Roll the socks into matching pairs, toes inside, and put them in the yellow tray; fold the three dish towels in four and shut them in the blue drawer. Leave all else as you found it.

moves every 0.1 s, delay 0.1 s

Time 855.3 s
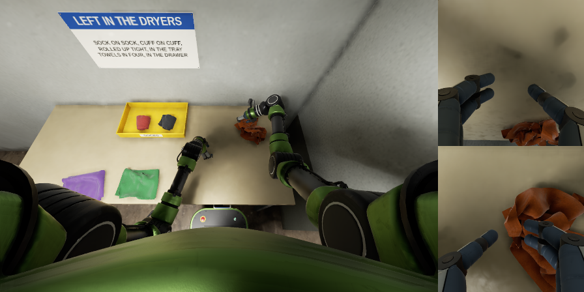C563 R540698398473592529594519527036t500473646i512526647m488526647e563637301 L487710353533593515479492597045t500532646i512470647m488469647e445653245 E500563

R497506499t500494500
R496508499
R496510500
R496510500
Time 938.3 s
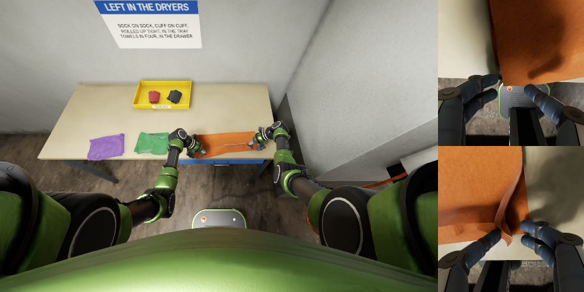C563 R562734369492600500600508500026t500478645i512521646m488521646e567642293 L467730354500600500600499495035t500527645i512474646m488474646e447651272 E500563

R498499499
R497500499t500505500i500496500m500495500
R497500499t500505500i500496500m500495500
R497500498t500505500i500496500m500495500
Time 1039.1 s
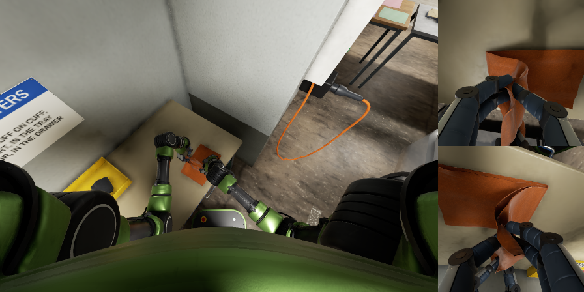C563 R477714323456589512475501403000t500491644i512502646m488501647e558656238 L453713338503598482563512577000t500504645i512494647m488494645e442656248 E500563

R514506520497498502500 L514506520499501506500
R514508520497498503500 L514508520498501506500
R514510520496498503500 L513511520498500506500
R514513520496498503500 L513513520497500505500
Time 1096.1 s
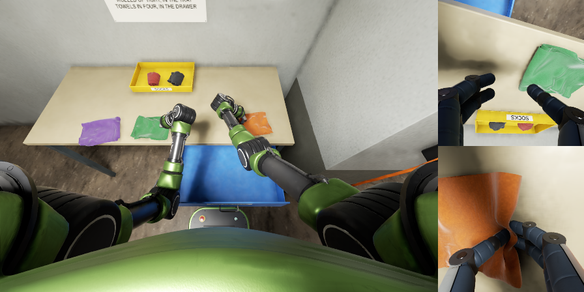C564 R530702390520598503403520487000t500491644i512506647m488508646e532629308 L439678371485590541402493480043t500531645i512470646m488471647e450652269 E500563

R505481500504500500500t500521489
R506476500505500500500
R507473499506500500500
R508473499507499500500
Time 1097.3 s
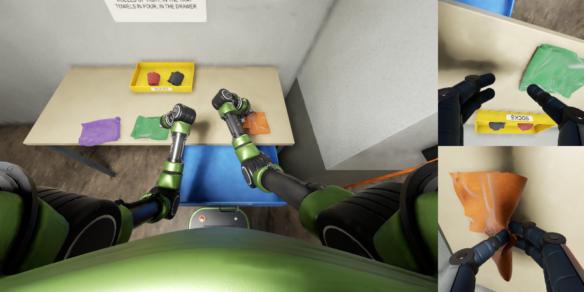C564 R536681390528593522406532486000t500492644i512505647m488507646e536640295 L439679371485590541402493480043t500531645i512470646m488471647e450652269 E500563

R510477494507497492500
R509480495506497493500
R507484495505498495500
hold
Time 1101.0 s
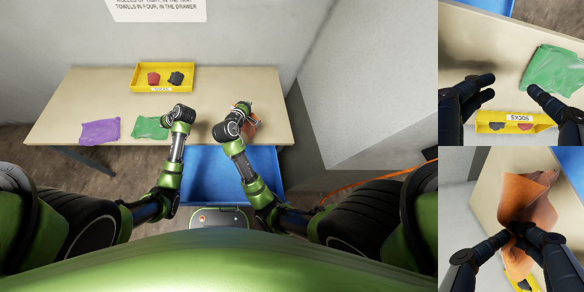C563 R533642364529575560457566439000t500492644i512506647m488507646e550652256 L442676370486590541402492482043t500531645i512470646m488471647e452650268 E500563

R487501478496486499500
R486502478496486499500
R487502477496486499500
R487503477496486499500
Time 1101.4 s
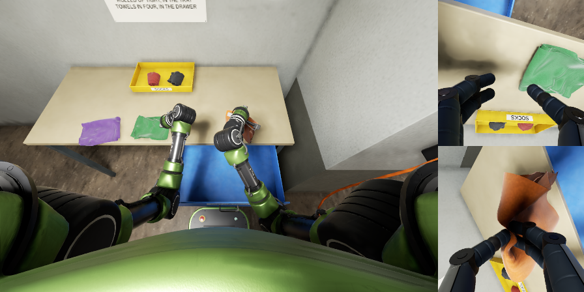C563 R528643357522577560468564430000t500492644i512506647m488507646e554653250 L442676370486590541402492482043t500531645i512470646m488471647e452650268 E500563

R487503477496486500500
R487505477496486500500
R487505477497486500500
R488506477497486499500
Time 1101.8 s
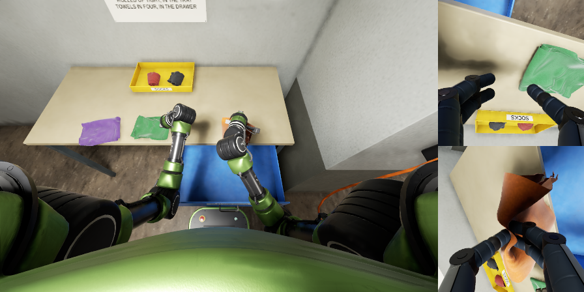C563 R524644351513579560479561424000t500492644i512506647m488507646e558653244 L442676370486590541402492482043t500531645i512470646m488471647e452650269 E500563

R488507477497486499500
R489507478497487499500
R490508479496488499500
R491507482497489499500
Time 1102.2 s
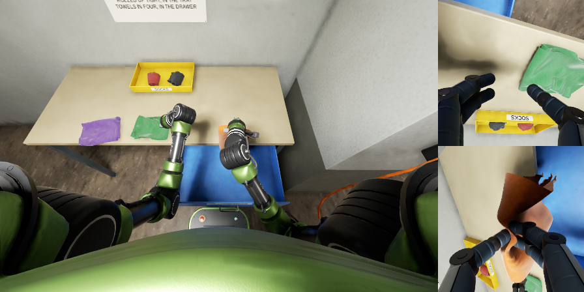C563 R520647344505581559491559420000t500492644i512506647m488507646e562653238 L442676370486590541402492482043t500531645i512470646m488471647e452650269 E500563

R493506485497491499500
hold
hold
R499500497
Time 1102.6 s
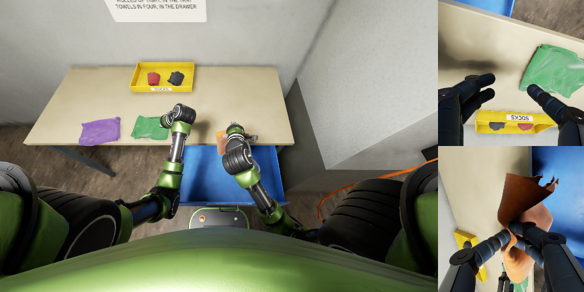C563 R518648340501583556499556417000t500492644i512506647m488507646e565652235 L442676370486590541402492482043t500531645i512470646m488471647e452650269 E500563

hold
hold
hold
hold
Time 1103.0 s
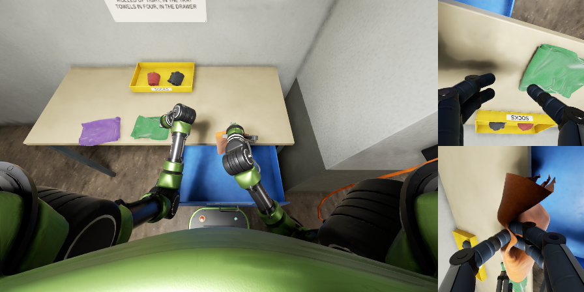C563 R518649340501583556499556417000t500492644i512506647m488507646e566652234 L442676370486590541402492482043t500531645i512470646m488471647e452650269 E500563

hold
hold
hold
hold
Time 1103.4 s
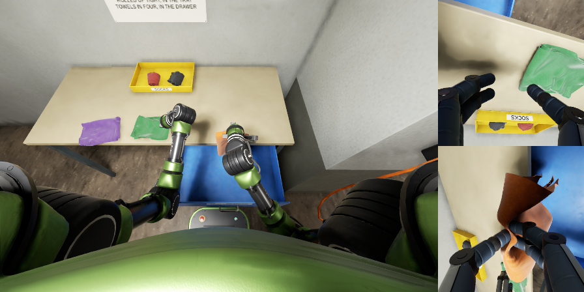C563 R518649340501583556499556417000t500492644i512506647m488507646e566652234 L442676370486590541402492482043t500531645i512470646m488471647e452650269 E500563

hold
hold
hold
hold
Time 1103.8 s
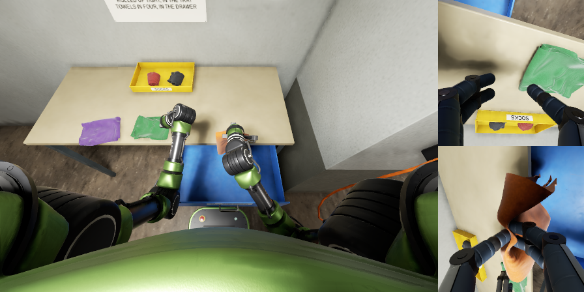C563 R518649340501583556499556417000t500492644i512506647m488507646e566652234 L442676370486590541402492482043t500531645i512470646m488471647e452650269 E500563

hold
hold
hold
hold
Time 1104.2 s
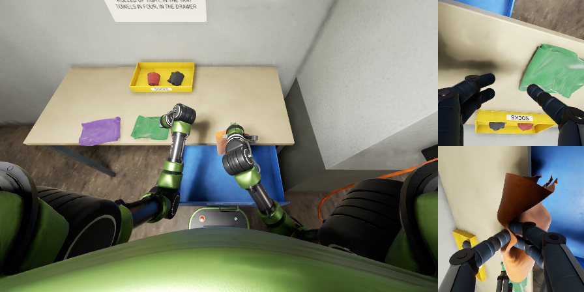C563 R518649340501583556499556417000t500492644i512506647m488507646e566652234 L442676370486590541402492482043t500531645i512470646m488471647e452650269 E500563

hold
hold
hold
hold
hold
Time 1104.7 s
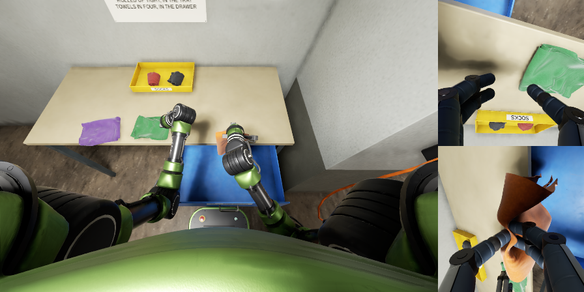C563 R518649340501583556499556417000t500492644i512506647m488507646e566652234 L442676370486590541402492482043t500531645i512470646m488471647e452650269 E500563

hold
R500506501
R500514503
R500524506499500500500
R500532507
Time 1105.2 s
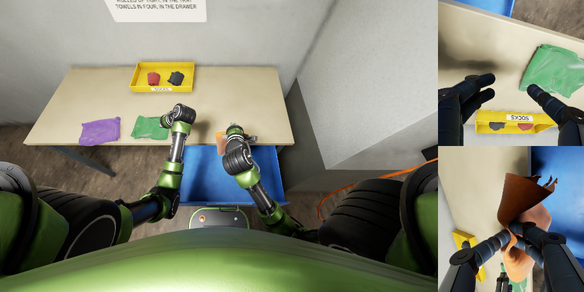C563 R518651340501583556499556417000t500492644i512506647m488507646e566652234 L442676370486590541402492482043t500531645i512470646m488471647e452650269 E500563

R500538508498500500500
R500541508498500500500
R500542508497500500500
R500541506
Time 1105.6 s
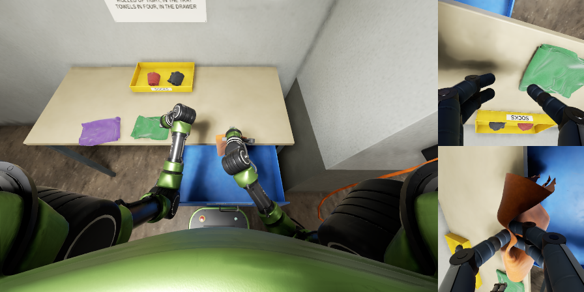C563 R518662343501584554499554416000t500492644i512506647m488507646e567652233 L442676370486590541402492482043t500531645i512470646m488471647e452650269 E500563

R500540504498500500500
R500538503498500500500
R500537502498500500500
R500535501498500500500
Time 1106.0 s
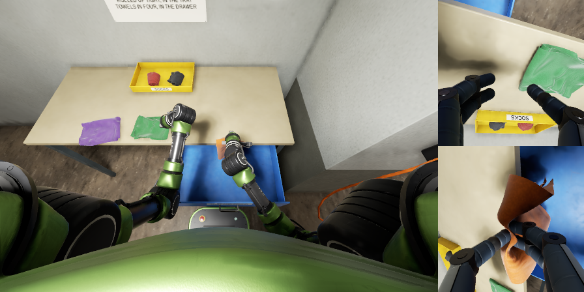C563 R518675345501585552499552415000t500492644i512506647m488507646e567652232 L442676370486590541402492482043t500531645i512470646m488471647e452650269 E500563

R501533500498500500500
R500530499498500501500
R500528496497500500500
R500525493
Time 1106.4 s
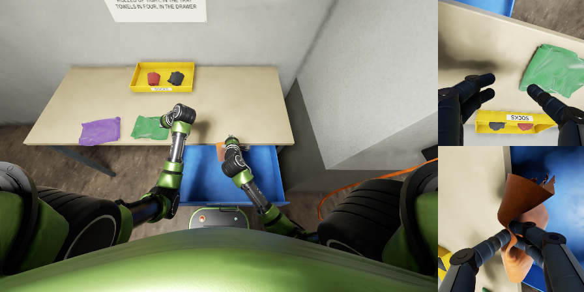C563 R518685345501586550499550414000t500492644i512506647m488507646e567652231 L442676370486590541402492482043t500531645i512470646m488471647e452650269 E500563

R500522487497500500500
R500520482497499500500
R500519479497500500500
R500519479497500500500
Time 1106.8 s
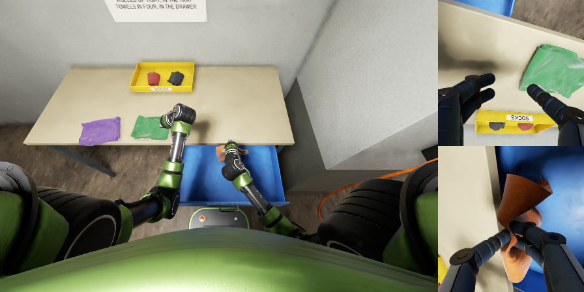C563 R518692342501588548499548412000t500492644i512506647m488507646e568651230 L442676370486590541402492482043t500531645i512470646m488471647e452650269 E500563

R500518479497500500500
R500517479497500500500
R501517478497500500500
R500516478497500500500
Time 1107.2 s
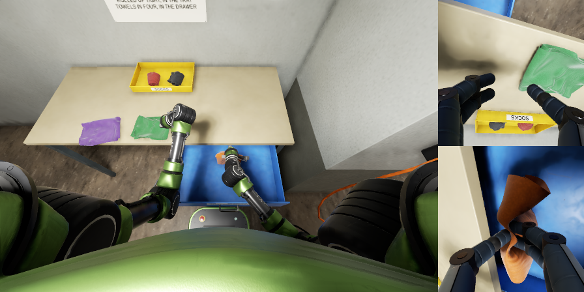C563 R518698335501589545499545411000t500492644i512506647m488507646e571650228 L442676370486590541402492482043t500531645i512470646m488471647e452650269 E500563

R500517478497500500500
R500517478497500500500
R500517479496500500500
R500517479496500500500
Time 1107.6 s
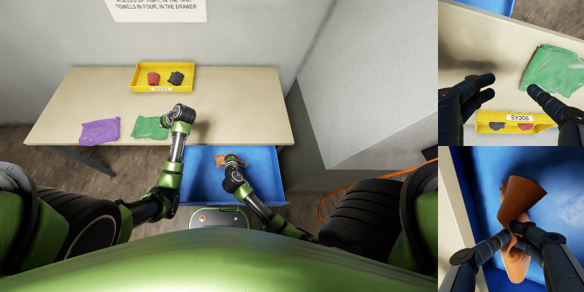C563 R518704329501591542499542409000t500492644i512506647m488507646e574650226 L442676370486590541402492482043t500531645i512470646m488471647e452650269 E500563

R500517479496500500500
R500518480496500500500
R500518480495500500500
R500518481495500500500
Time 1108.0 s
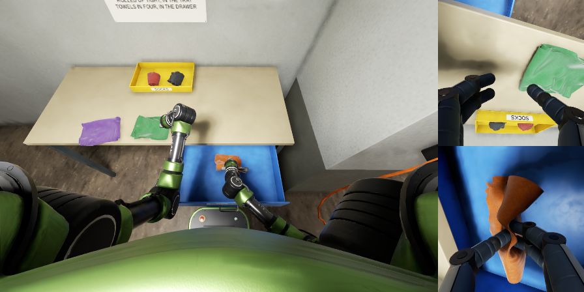C563 R518709323501592538499538408000t500492644i512506647m488507646e577649225 L442676370486590541402492482043t500531645i512470646m488471647e452650269 E500563

R500517481495500500500
R500516482496500500500
R500514485496500500500
R500512488
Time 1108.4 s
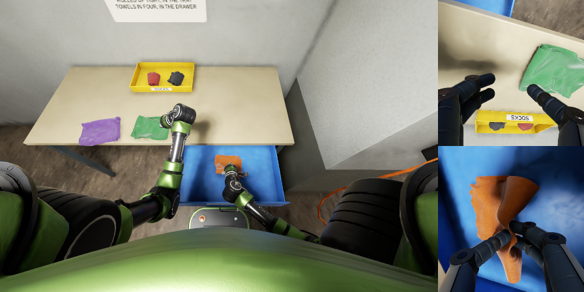C563 R518715317501594533499533406000t500492644i512506647m488507646e579648225 L442676370486590541402492482043t500531645i512470646m488471647e452650269 E500563

hold
hold
R500501498
hold
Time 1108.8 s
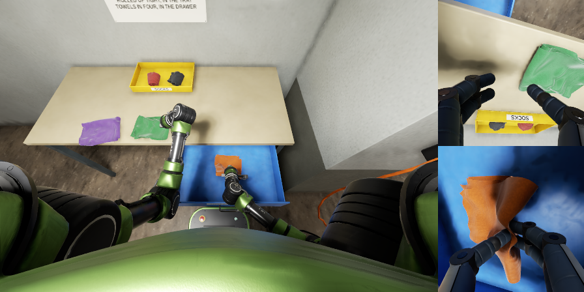C563 R517717315501595532499532405000t500492644i512506647m488507646e580648225 L442676370486590541402492482043t500531645i512470646m488471647e452650269 E500563

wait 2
R500502496
R500504493499500500500
R500508489498500500500
R500510487497500500500
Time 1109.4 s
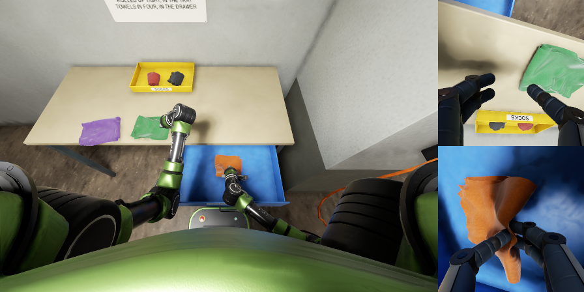C563 R518718314501595531499531405000t500492644i512506647m488507646e580648225 L442676370486590541402492482043t500531645i512470646m488471647e452650269 E500563

R500513485496500501500
R500514484496500501500
R500515484496500500500
R499515484496500500500
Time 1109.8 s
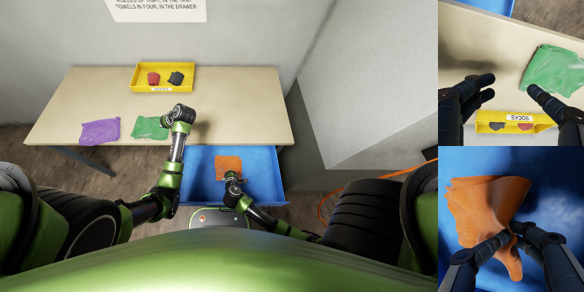C563 R518722309500596527499527404000t500492644i512506647m488507646e581648225 L442676370486590541402492482043t500531645i512470646m488471647e452650269 E500563

R500515484496500500500
R500514485496500500500
R500513486496500500500
R500512488496500500500
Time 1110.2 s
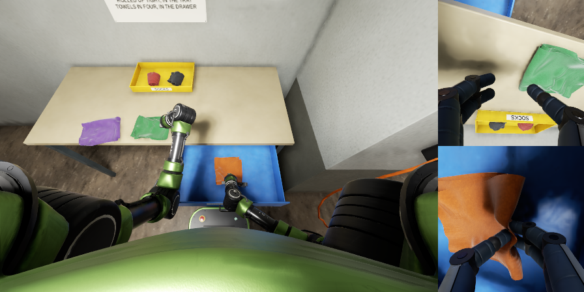C563 R517727305500597523499523403000t500492644i512506647m488507646e582648226 L442676370486590541402492482043t500531645i512470646m488471647e452650269 E500563

R500510490
R500508493498500500500
R500505495
hold
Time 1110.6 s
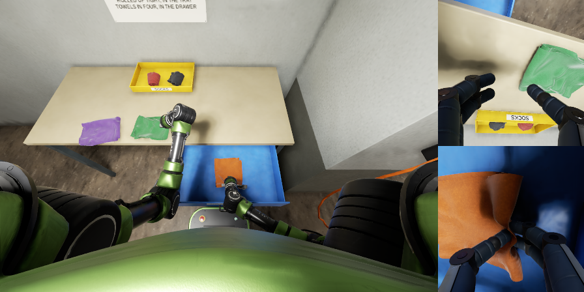C563 R517730302500598520499520402000t500492644i512506647m488507646e583648227 L442676370486590541402492482043t500531645i512470646m488471647e452650269 E500563

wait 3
Rt500517491i500485492m500486493
Rt500502497i500501497m500500498
Rt500484501i500518500m500516500
Rt500477501i500519500m500520500
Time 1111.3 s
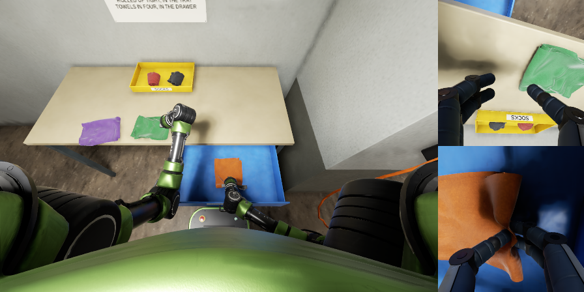C563 R517731301500598520499520402000t500492643i512507646m488509646e583648227 L442676370486590541402492482043t500531645i512470646m488471647e452650269 E500563

Rt500476502i500523501m500522501
Rt500488501i500513501m500512501
Ri500507500
hold
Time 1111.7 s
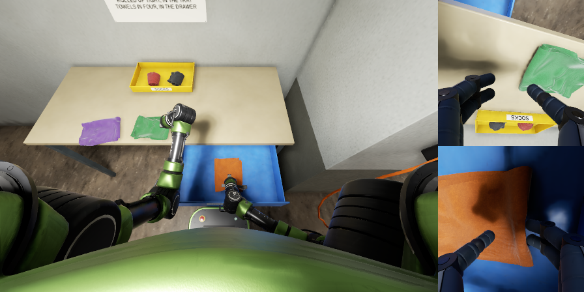C563 R517731301500598520499520402043t500469645i512529647m488529647e583648227 L442676370486590541402492482043t500531645i512470646m488471647e452650269 E500563

R500499499t500501500
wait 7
R499499499
hold
hold
hold
R502498497499499500500
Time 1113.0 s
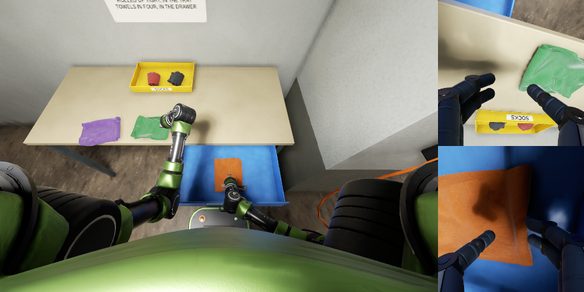C563 R517730301500598520499520402043t500469645i512530646m488530647e583648227 L442676370486590541402492482043t500531645i512470646m488471647e452650269 E500563

R503495494
R503487493
R502478495
R498464501501501500500
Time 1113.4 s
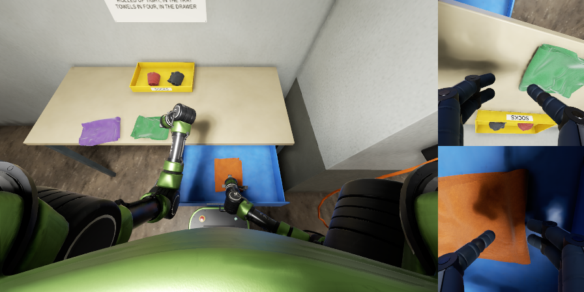C563 R518728300500598519500519402043t500469645i512530646m488530647e584647226 L442676370486590541402492482043t500531645i512470646m488471647e452650269 E500563

R495453508503501500500
R493445513505502500500 L499499499
R493442515507502500500 L497500500499500500500
R494440515507503500500 L493500500497500500500
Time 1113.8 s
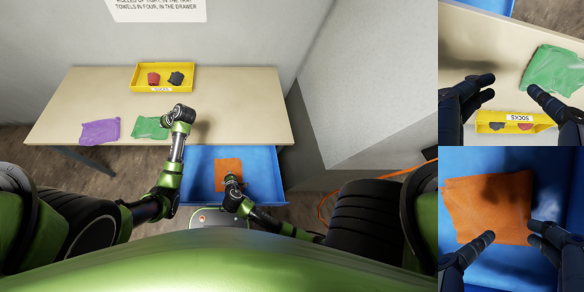C563 R516714302500598522499522402043t500469645i512530646m488530647e585646225 L442676370486590541402492482043t500531645i512470646m488471647e451650268 E500563

R497439514507504500500 L488500501495499499500
R500441511505507500500 L483500502492499499500
R503447508503509501500 L479501503490499499500
R497464505500512505500 L480501503491499499500
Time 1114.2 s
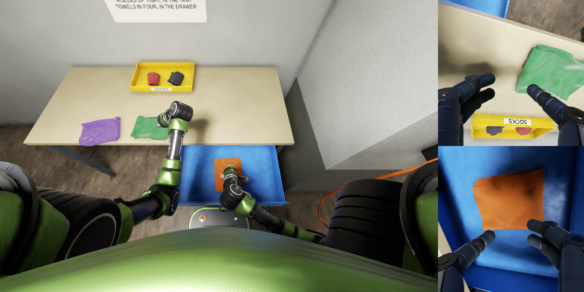C563 R515696307501596529494529404043t500469645i512530646m488530647e585647225 L438676370486592536402492482043t500531645i512470646m488471647e451649271 E500563

R490483503497514511500 L484501502493499499500
R482498503495516515500 L489500501495499500500
R478504503495516518500 L492499500
R476505504495516519500 L494499500497500500500
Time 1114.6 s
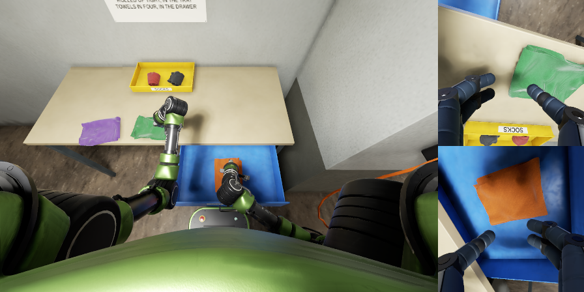C563 R513690308495596526477524406043t500469645i512530646m488530647e582648227 L434677372486595528402491482043t500531645i512470646m488471647e450648276 E500563

R475505505495516520500 L495499500
R475504507495516520500 L496499500498500500500
R476502508496516520500 L496500500
R476501509496516519500 L496500500498499500500
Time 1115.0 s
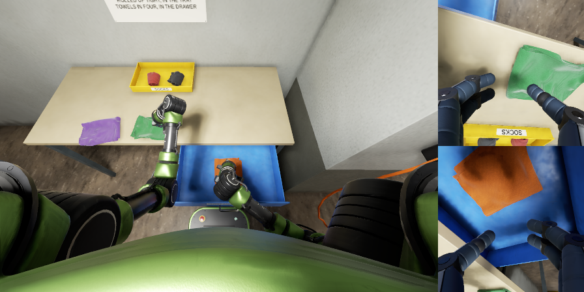C563 R504692311477594523455511412043t500469645i512530646m488530647e577650230 L432677372486596526402491482043t500531645i512470646m488471647e450647278 E500563

R476499509496516519500
R477498511495517519500 L497499499
R478498511495517519500 L497500499499500500500
R478498513495517519500 L497500499499500500500
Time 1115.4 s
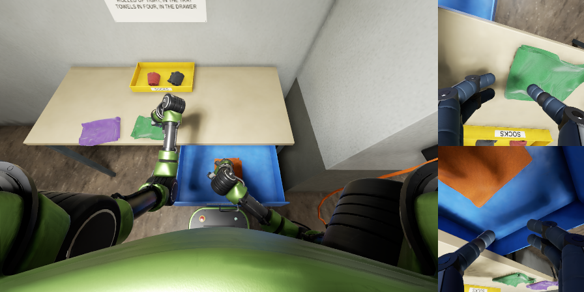C563 R497692314464590524441498420043t500469645i512530646m488530647e574651231 L431677372486596524402491482043t500531645i512470646m488471647e450647278 E500563

R479498513495517519500 L497500500498500500500
R480497514495517519500 L497499500
R481496515495517518500 L497499500
R483495516495518518500 L497499500499500500500
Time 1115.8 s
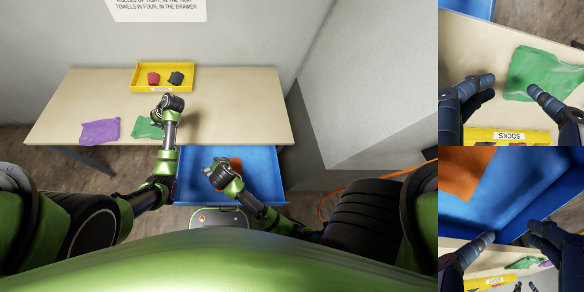C563 R490691318451583528429481432043t500469645i512530646m488530647e570651234 L430677372486596523402490482043t500531645i512470646m488471647e450647279 E500563

R483494517495518517500
R484494517495518517500 L498499500499500500500
R484493518495518517500 L498499499
R487493519495518517500 L497499499498500500500
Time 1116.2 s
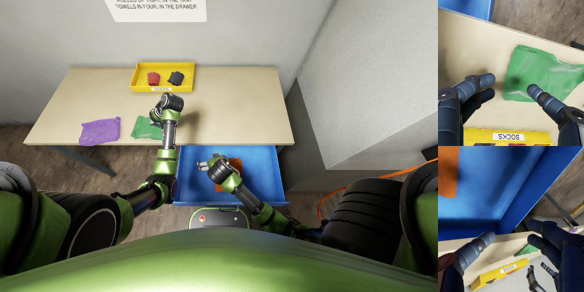C563 R485689324442574534423464448043t500469645i512530646m488530647e566652236 L430677372486597522402490482043t500531645i512470646m488471647e449646280 E500563

R488493519495518517500 L497499499
R490492519495519517500 L497499500
R491492520494519517500 L497500500499500500500
R492493520494519516500
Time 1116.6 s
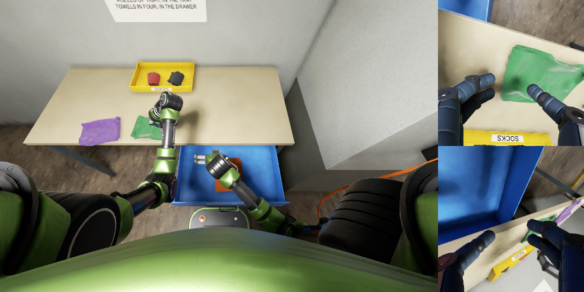C563 R481687330437565542422447466043t500469645i512530646m488530647e563653239 L429677372486597520402490482043t500531645i512470646m488471647e449646281 E500563

R492492521494519516500 L498500499499499499500
R493493521494519515500 L498499499
R494493522494520515500 L497499499498499500500
R496493522494520516500 L497499500
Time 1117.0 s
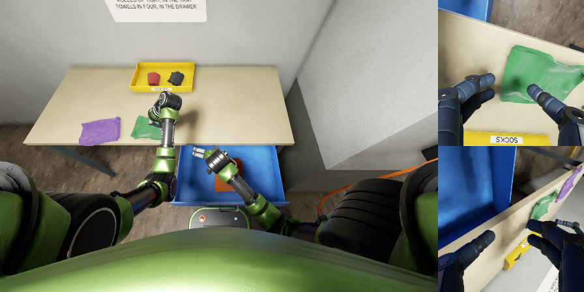C563 R478685337436557551428432485043t500469645i512530646m488530647e560653242 L428677372487597519402490481043t500531645i512470646m488471647e449646281 E500563

R497493521493519516500 L497499500
R499493521493519515500 L497499500499500500500
R500494520493519514500
R500495515495514510500
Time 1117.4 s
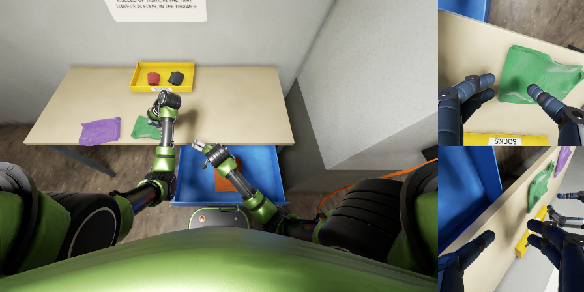C563 R478682344439551561439421505043t500469645i512530646m488530647e557653245 L427677373487598517402490481043t500531645i512470646m488471647e449645282 E500563

hold
hold
L500499499
hold
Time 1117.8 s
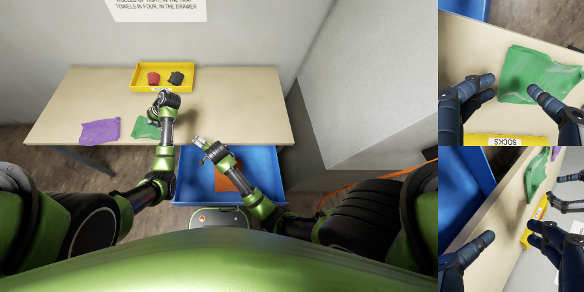C563 R478682347441549565445417513043t500469645i512530646m488530647e555653247 L427677373487598517402490481043t500531645i512470646m488471647e449645282 E500563

hold
R501498506498506504500 L499500499499500500500
R501497512495512509500
R502496518493517512500 L498500500498500500500
R502495520492519514500 L497499500
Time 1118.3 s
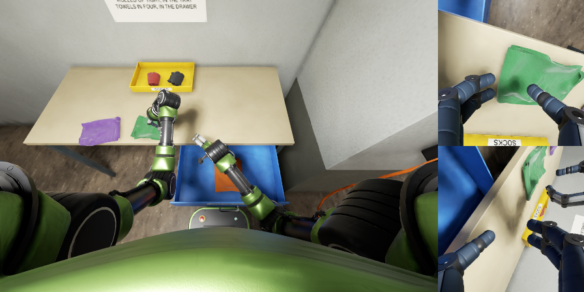C563 R478681350444548567451415519043t500469645i512530646m488530647e554653248 L426677373487598516402490481043t500531645i512470646m488471647e448645283 E500563

R503496520492520514500 L497499500
R503497520492520514500 L497499499499500500500
R504498520492520513500 L497499499498500500500
R505499519491520513500 L497499500
